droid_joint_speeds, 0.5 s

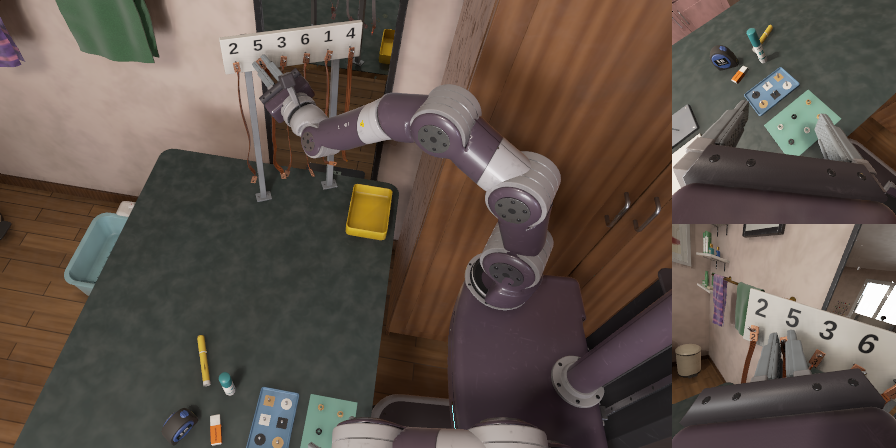R joints 26 16 37 80 -149 54 -48, 573 -539 503, 63 -77 10, -72 -54 44, 12. L joints 1 38 50 123 -27 -77 138, 351 95 132, 64 -43 -64, -73 -61 -32, 94. Torso joints 784. Camera 377 301 1181, 1 -56 -83, -100 -9 4

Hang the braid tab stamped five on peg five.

[0.00, -0.01, 0.01, 0.01, 0.00, 0.01, 0.00, 0.73, 0.00, 0.00, 0.00, 0.00, 0.00, 0.00, 0.00, 0.00, 0.000]
